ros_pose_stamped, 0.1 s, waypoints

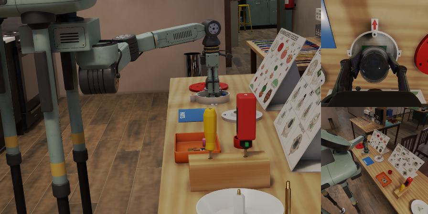R 607 488 856, 0 1 -100, -1 100 1, 71. Base. Camera 490 -1420 1291, -5 96 -26, 100 4 -6
pose: {position: {x: 0.6070, y: 0.4882, z: 0.8561}, orientation: {x: 0.004, y: -1.000, z: -0.003, w: 0.000}}
gripper: {position: 0.0714}
base: {forward: 0.0000, left: 0.0000, turn_left: 0.000}

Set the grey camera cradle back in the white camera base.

pose: {position: {x: 0.6070, y: 0.4882, z: 0.8541}, orientation: {x: -0.003, y: -1.000, z: -0.002, w: 0.001}}
gripper: {position: 0.0617}
base: {forward: 0.0002, left: -0.0003, turn_left: 0.000}
